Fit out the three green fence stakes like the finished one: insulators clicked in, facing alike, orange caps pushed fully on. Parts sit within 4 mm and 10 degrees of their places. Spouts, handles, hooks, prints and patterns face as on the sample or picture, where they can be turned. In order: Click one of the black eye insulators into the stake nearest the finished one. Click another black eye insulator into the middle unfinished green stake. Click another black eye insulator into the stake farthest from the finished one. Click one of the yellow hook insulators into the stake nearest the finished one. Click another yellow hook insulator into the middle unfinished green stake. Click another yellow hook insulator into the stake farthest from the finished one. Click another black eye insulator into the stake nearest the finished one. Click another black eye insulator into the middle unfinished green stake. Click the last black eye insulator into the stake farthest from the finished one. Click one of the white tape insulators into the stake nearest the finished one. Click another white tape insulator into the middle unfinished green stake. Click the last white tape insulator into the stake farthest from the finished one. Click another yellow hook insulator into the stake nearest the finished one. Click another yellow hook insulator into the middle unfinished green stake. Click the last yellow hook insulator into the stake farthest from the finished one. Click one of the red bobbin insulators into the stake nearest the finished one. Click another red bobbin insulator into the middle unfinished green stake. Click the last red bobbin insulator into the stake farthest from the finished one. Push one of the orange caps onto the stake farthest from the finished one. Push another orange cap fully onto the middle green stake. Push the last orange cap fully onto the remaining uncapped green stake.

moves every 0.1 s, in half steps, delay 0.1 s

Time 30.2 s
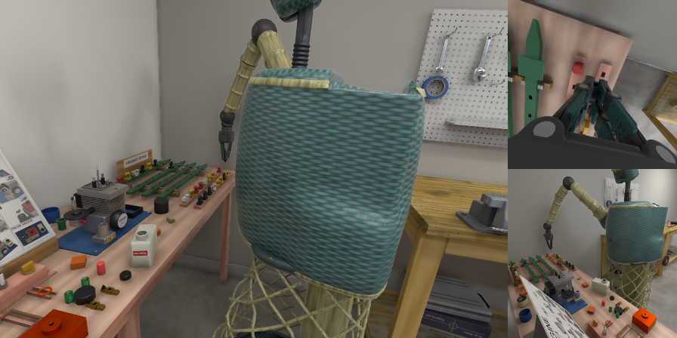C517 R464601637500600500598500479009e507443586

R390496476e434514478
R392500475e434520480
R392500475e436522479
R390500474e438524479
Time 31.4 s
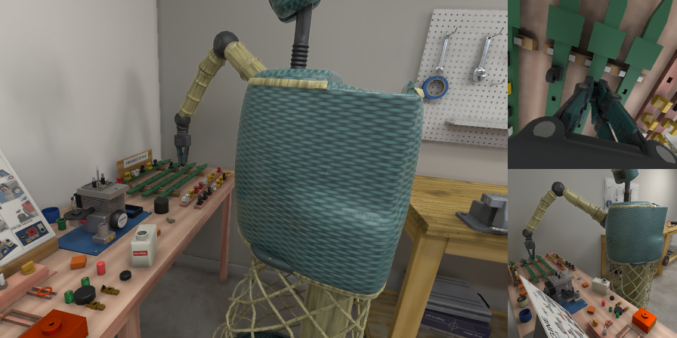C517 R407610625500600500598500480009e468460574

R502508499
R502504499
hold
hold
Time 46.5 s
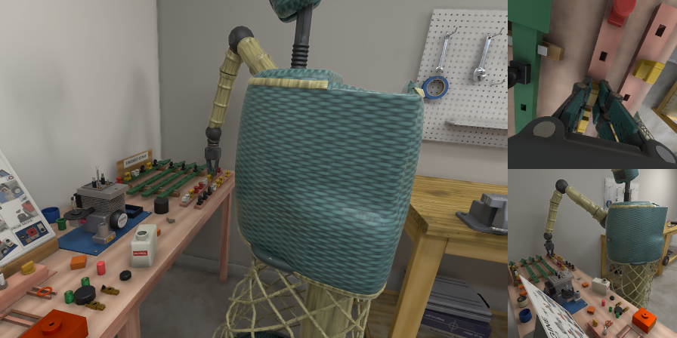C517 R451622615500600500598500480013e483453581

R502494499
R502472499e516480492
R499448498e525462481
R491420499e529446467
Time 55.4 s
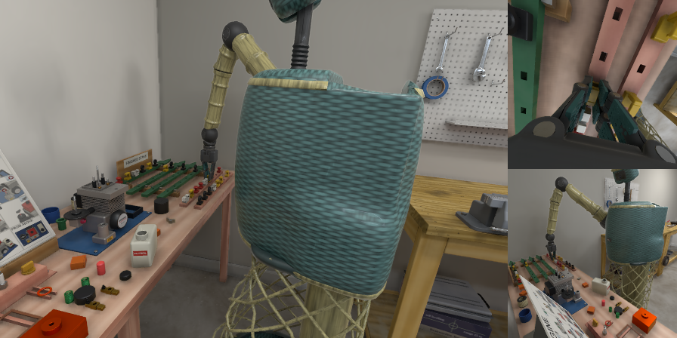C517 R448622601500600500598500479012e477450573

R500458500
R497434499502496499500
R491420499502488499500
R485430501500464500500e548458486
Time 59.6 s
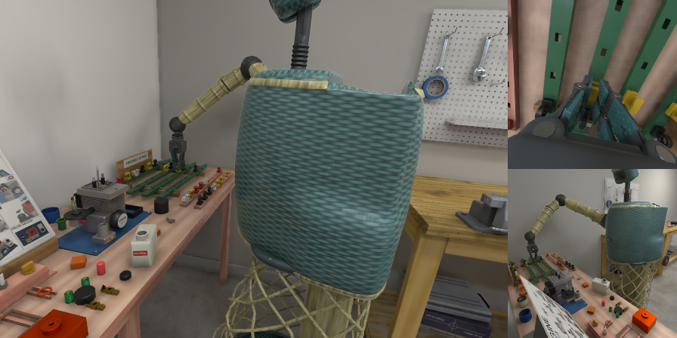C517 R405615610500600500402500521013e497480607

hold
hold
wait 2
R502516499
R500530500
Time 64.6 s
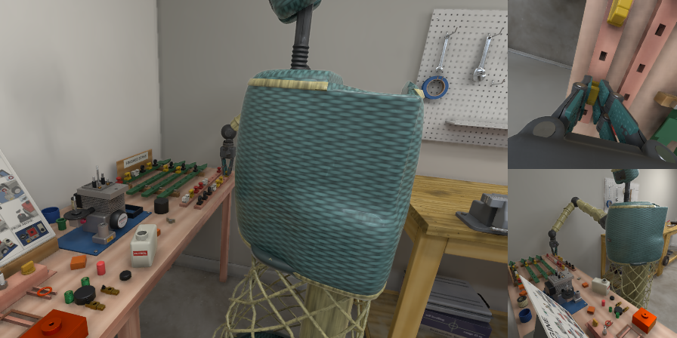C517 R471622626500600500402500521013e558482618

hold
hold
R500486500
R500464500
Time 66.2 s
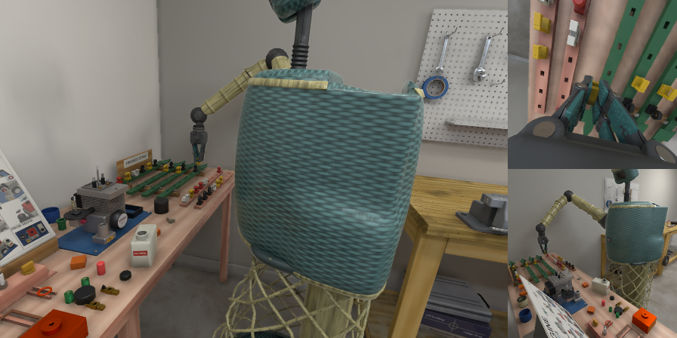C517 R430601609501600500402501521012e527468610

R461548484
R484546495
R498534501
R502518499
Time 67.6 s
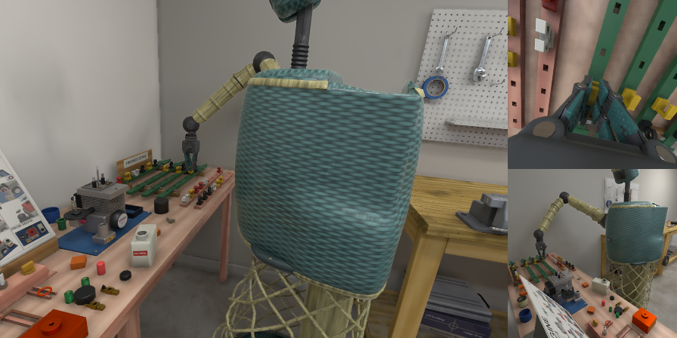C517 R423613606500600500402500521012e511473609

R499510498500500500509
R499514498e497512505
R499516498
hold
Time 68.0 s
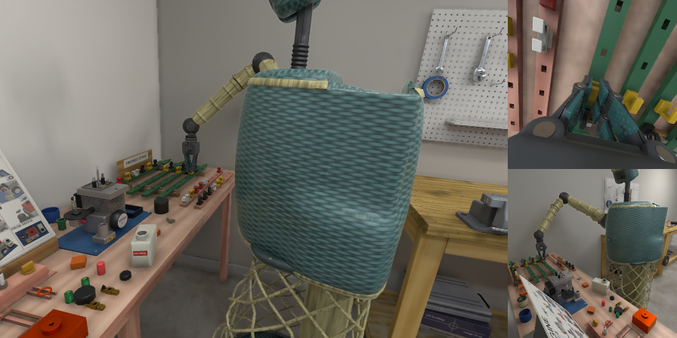C517 R423615606500600500402500521013e510474610

hold
R501502497
hold
hold
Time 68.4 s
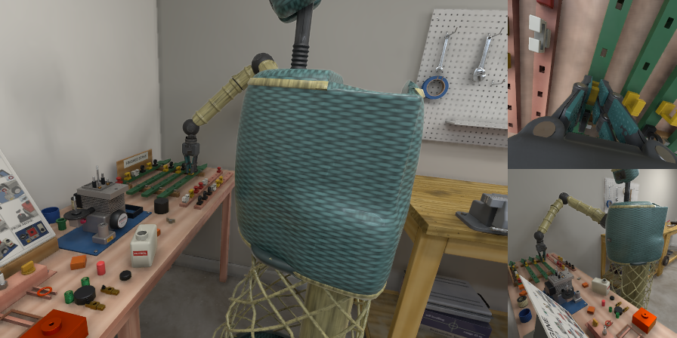C517 R423616606500600501402500521013e510475610

R502516499
R502528499
R499538498
R501544497
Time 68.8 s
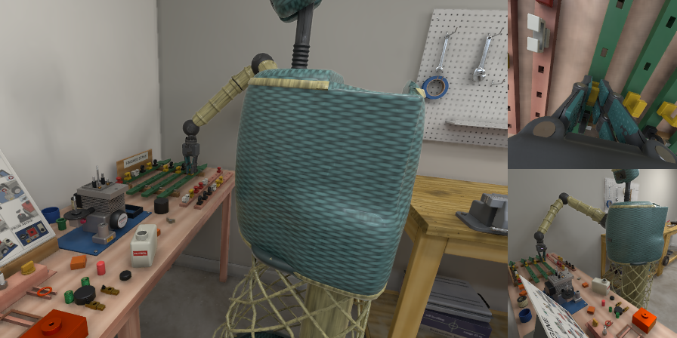C517 R423617606500600501402500521013e509475610

R502548499
R501544497
R501522497
R501500497
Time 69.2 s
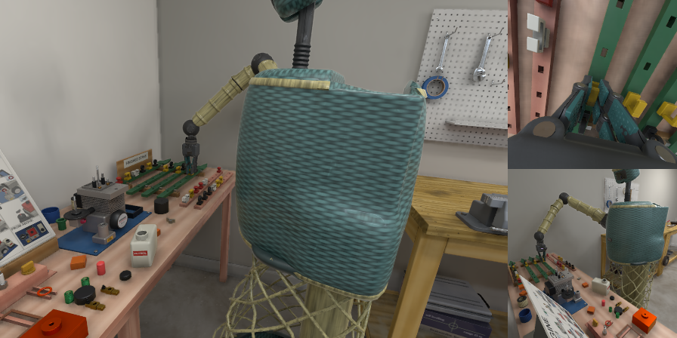C517 R423617606500600501402500521013e509475610

R501494497
R501494497e508502504
Re505502503
hold
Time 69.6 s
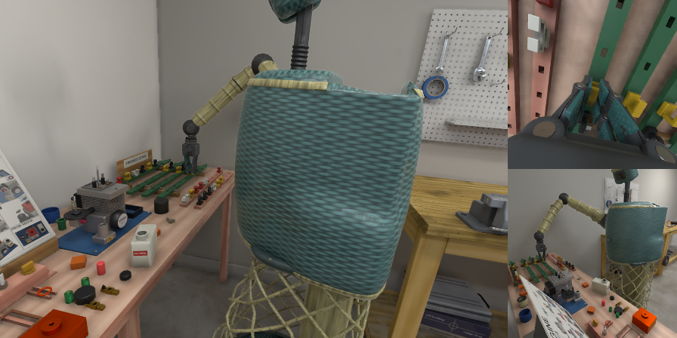C517 R423617606500600500402500521013e510475610

R499498498
hold
hold
hold
R502498499500500500527
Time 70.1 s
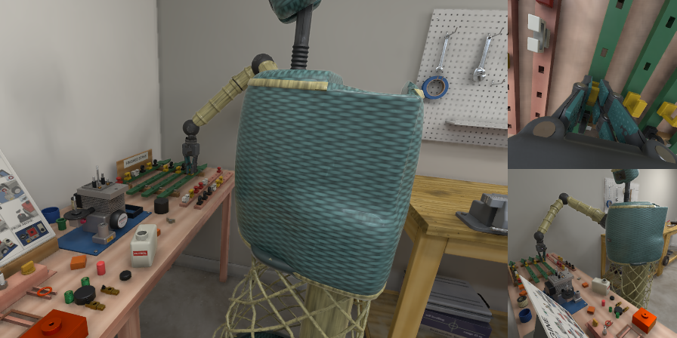C517 R423617606500600500402500521013e510476610

hold
hold
hold
R499498498
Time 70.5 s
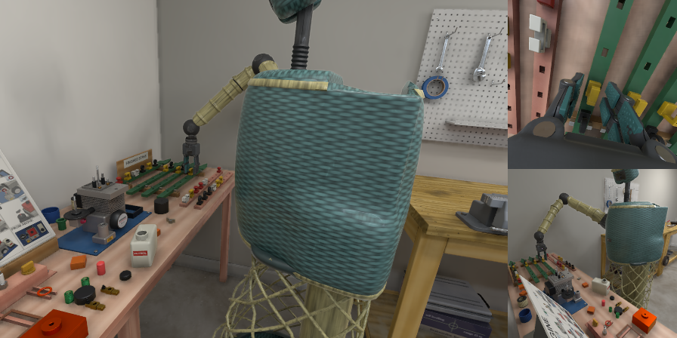C517 R423616606500600500402500521040e511476610

R499480498
R501458497
R512446479
R526446458e537462490
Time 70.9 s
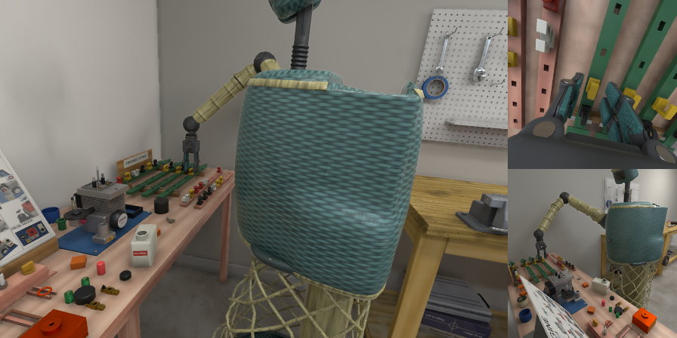C517 R423611606500600500402500521040e512473609

R540462436e532462487
R550482422e521462482
R554496416e512464479
R555500414e506466479
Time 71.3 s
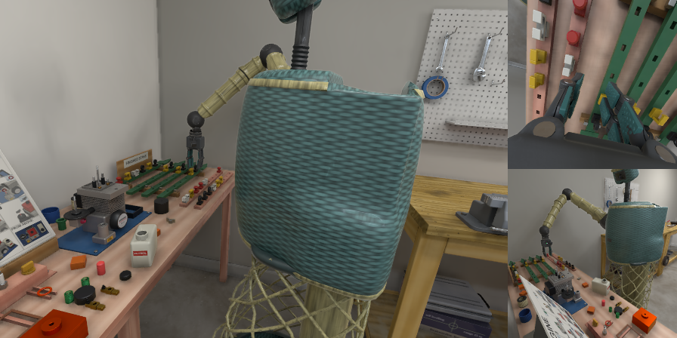C517 R431604594499600500402499521040e519464606

R555500414e501466478
R555500414e496466476
R557502413e491468473
R555504414e484470472
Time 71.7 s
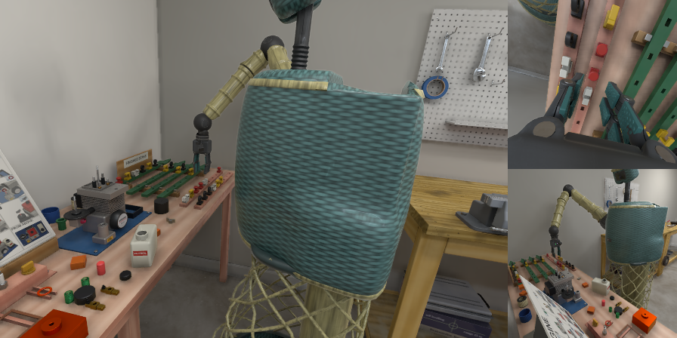C517 R445604573499600500402499521040e519456601

R551518419e468480473
R545536428e449492475
R530554452e436512486
R513564477e434530499
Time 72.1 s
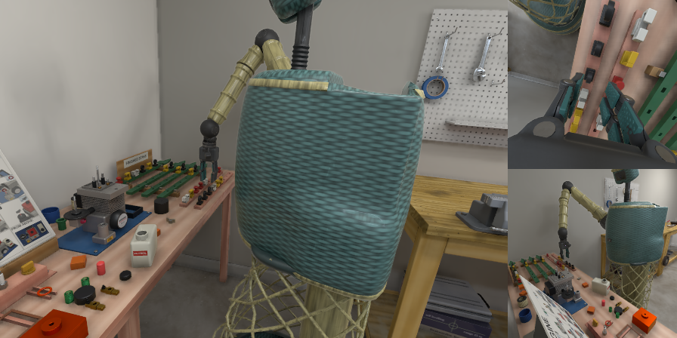C517 R455609556500600500402500521040e512451595

R503560495e448536507
R500546500e465532508
R500526500e479520505
R499512498e491510503
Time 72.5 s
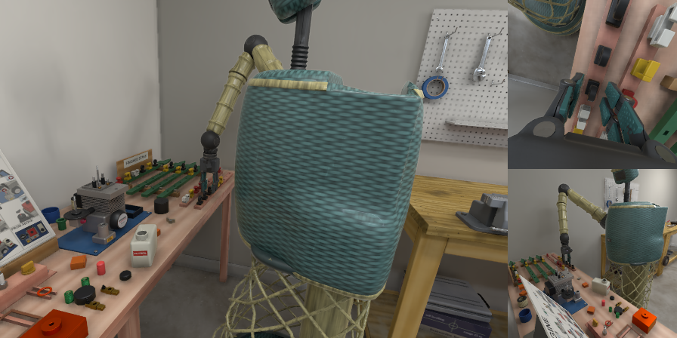C517 R456621555500600500402500521040e500458595

R500506500
R500502500500498500500
hold
hold
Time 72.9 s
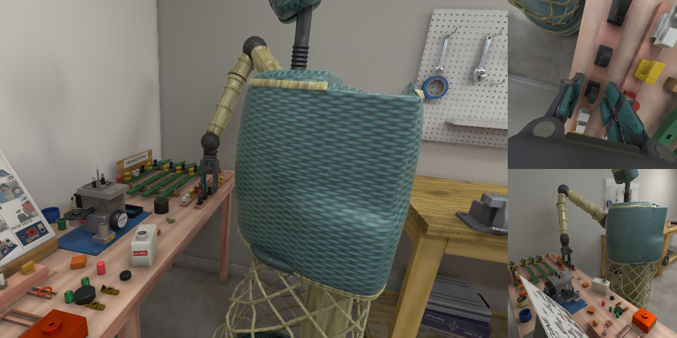C517 R456622555500600500402500520040e499459595

R499500498500500500460
hold
hold
hold
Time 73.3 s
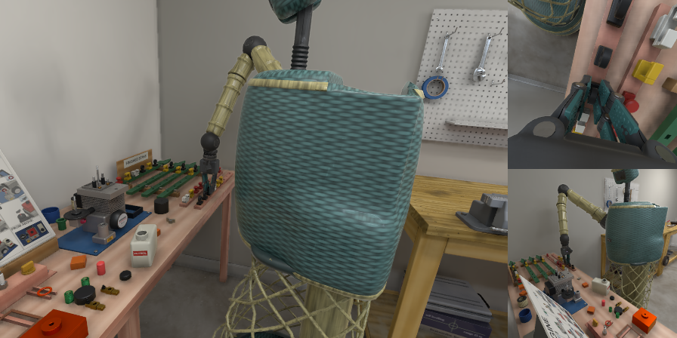C517 R456622555500600500402500520009e499459595

R500502500
R500484500
R500462500
R496432501e554456490
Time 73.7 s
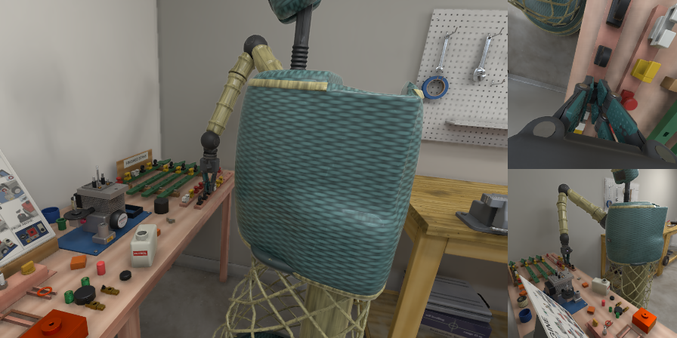C517 R456620555500600499402500520009e500458595

R489412506e576454493
R467418520e566470501
R440440535e539496510
R419466546e505516515
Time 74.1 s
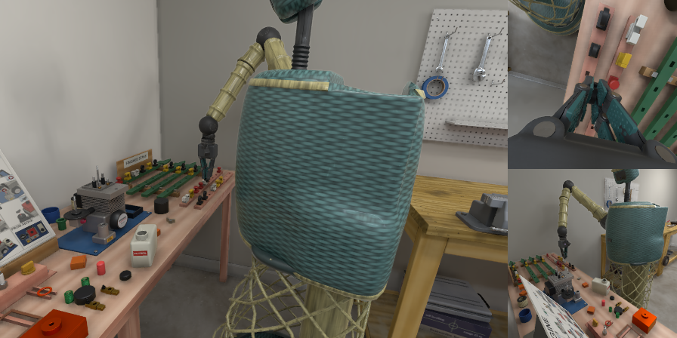C517 R451603558500600500402500520009e513449593

R410488552e480528515
R408498552e467534515
R410500552e464534512
R410498552e461534511
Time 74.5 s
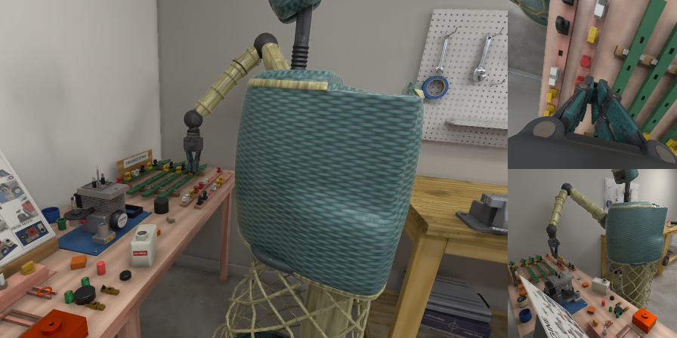C517 R432600569501600499402501520009e511455597

R410500552e458534508
R408500554e456534506
R408500552e455536505
R408500552e452538501
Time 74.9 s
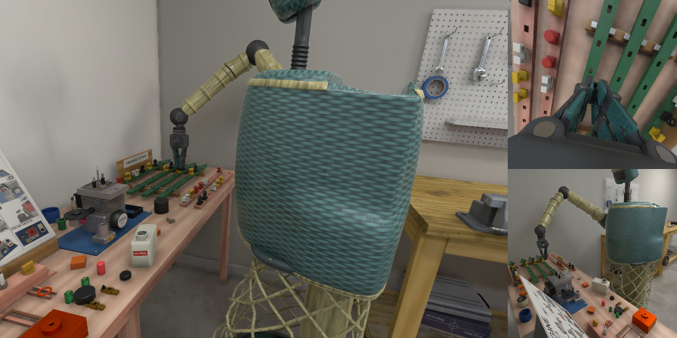C517 R412600581501600499402501520009e502462599

R410500552503500501500e449538498
R410502552e446540497
R411510549e446544495
R429528539
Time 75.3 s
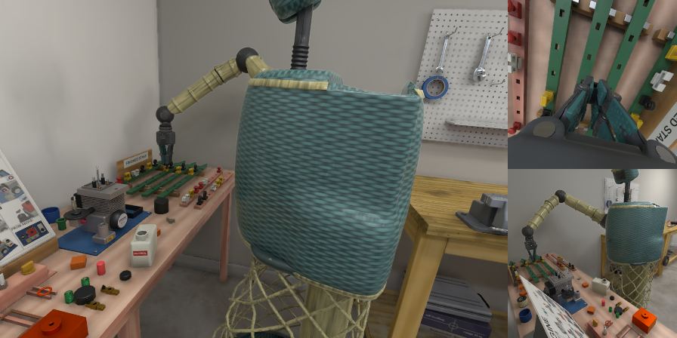C517 R392600593501600500402501520009e491471599

R451544529
R472546516
R491542505
R500528500
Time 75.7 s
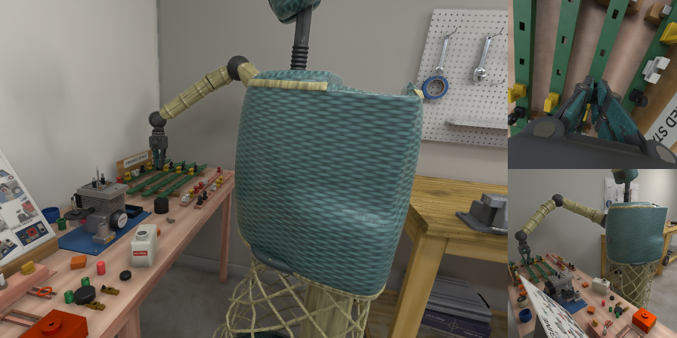C517 R383609598501600500402501520009e481481598

R501514497
R501504497
R501502497
hold
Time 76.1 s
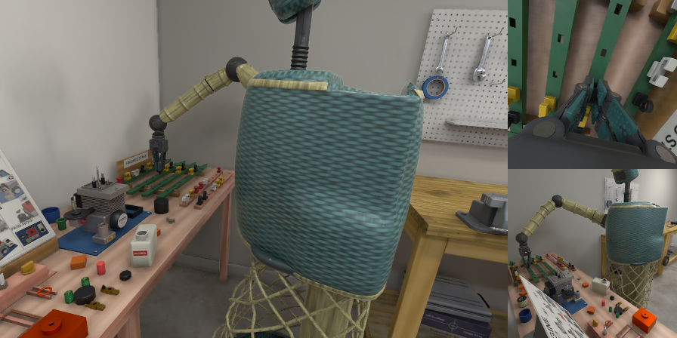C517 R383612598500600500402500520009e480483598

R500500500
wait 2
R499500498
R499504496
R499508496
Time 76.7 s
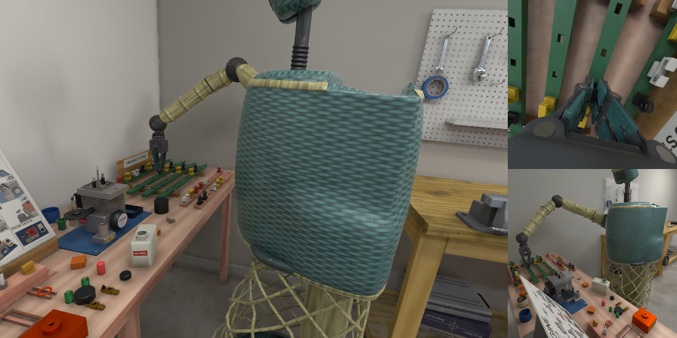C517 R383613598500600500402500520009e480483598

R499510498500500500508
R500514500
R500516500
R499510498
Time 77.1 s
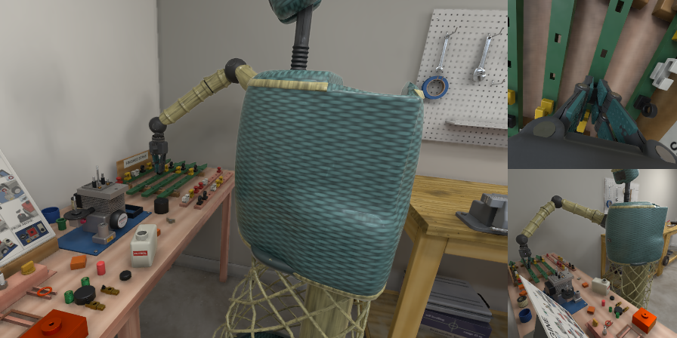C517 R383616598500600500402500520009e478484598

R499504498
hold
hold
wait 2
R502518499
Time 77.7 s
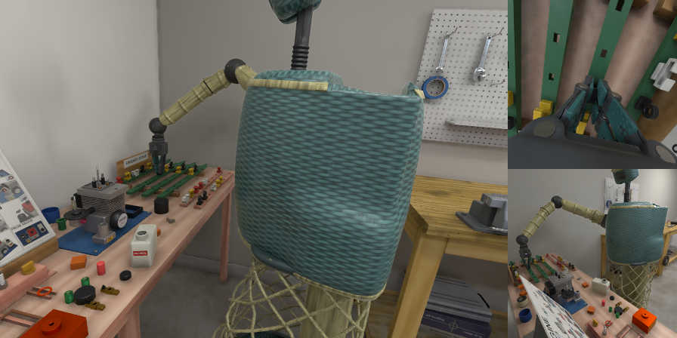C517 R383616598500600500402500520009e478485598

R502532499
R502544499e489528506
R500554500
R500554500
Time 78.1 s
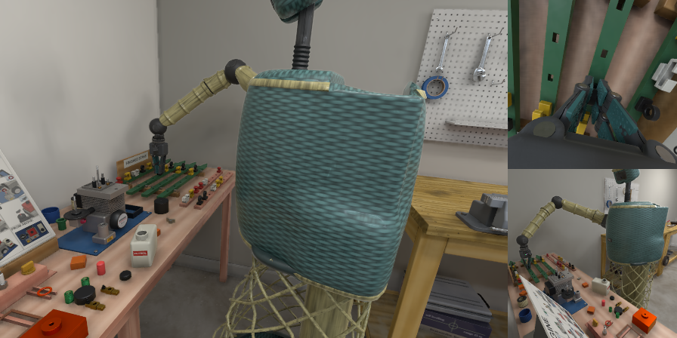C517 R383617598500600500402500520009e478486599

R499550498
R499524498
R499500498
R499494498
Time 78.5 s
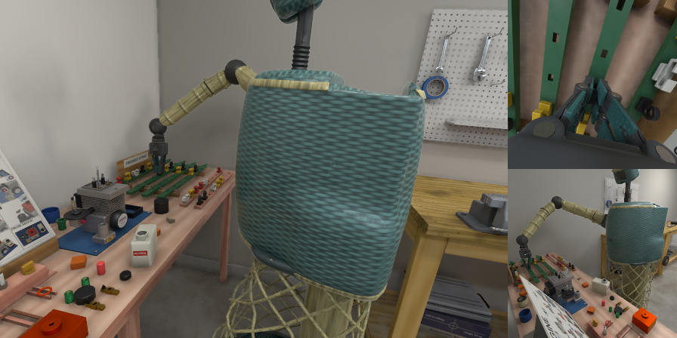C517 R383617598500600500402500520009e478486599

hold
R499494498
hold
R499498498
hold
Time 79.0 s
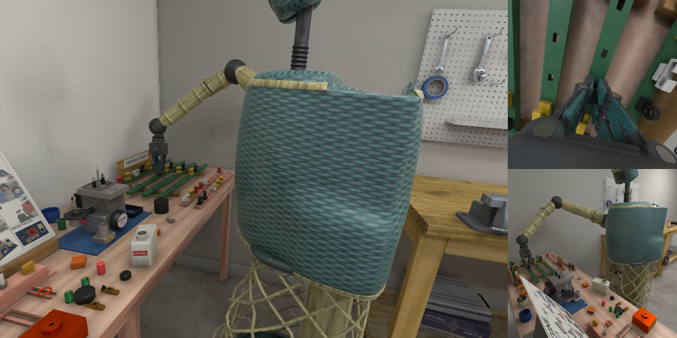C517 R383617598500600500402500520009e478485599

hold
hold
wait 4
R500498500500500500531
hold
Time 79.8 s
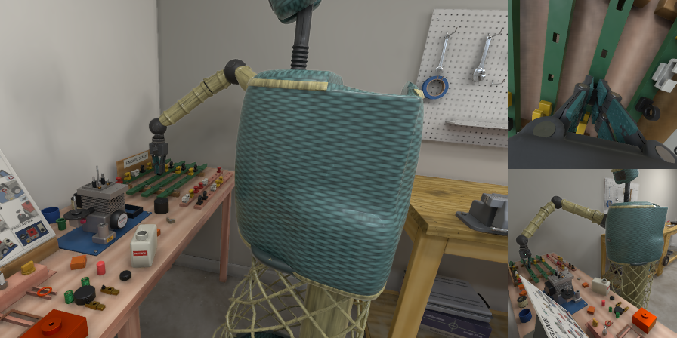C517 R383617598500600500402500520009e478485598

hold
hold
hold
R501484497
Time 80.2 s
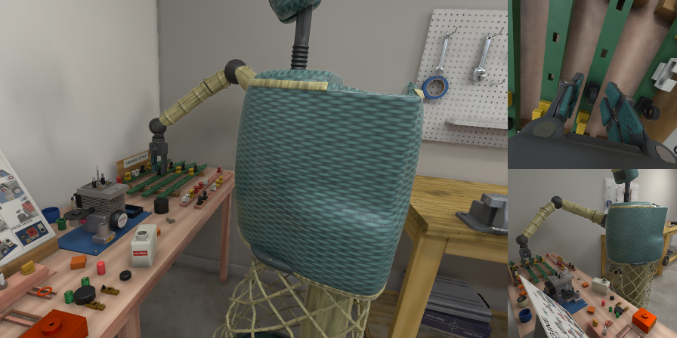C517 R383617598500600500402500520041e478485599

R501458497
R514442487
R540444468
R563460449e546446499
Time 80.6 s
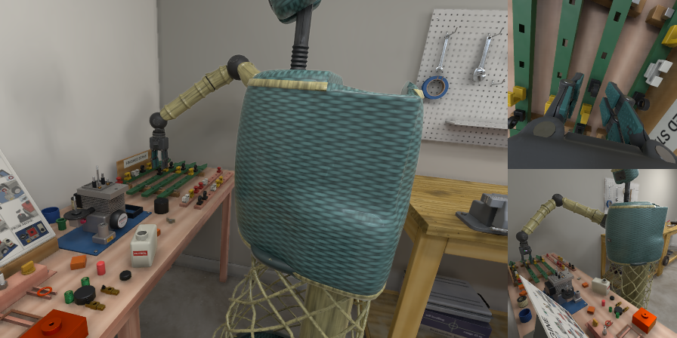C517 R385608596500600500402500520041e481480598

R576480438e546450499
R583496432e540454495
R584502431e535456492
R584502431e533458491
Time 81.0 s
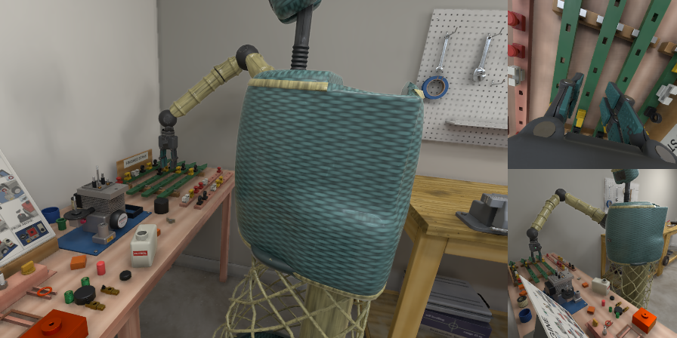C517 R402604583499600500402499520041e491469597

R586500431e530458488
R586500431e526460483
R584500431e521460480
R584502431e516460478
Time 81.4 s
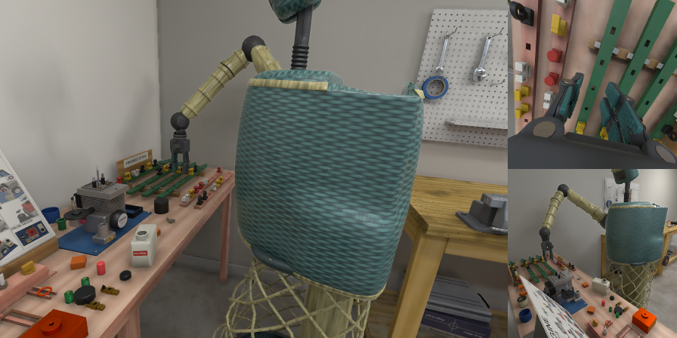C517 R418604570499600500402499520041e497459594

R584500429e512460473
R584500431e509462470
R584502431e503462465
R581512433e487466460
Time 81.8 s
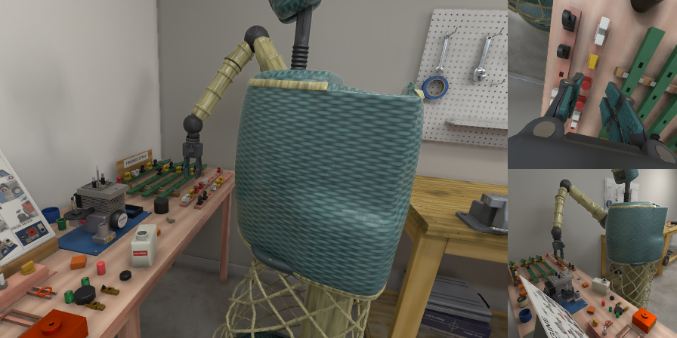C517 R438604553500600500402500520041e500450588

R576526436e464476455
R557546451e440496459
R531564473e423522473
R509566490e431538490
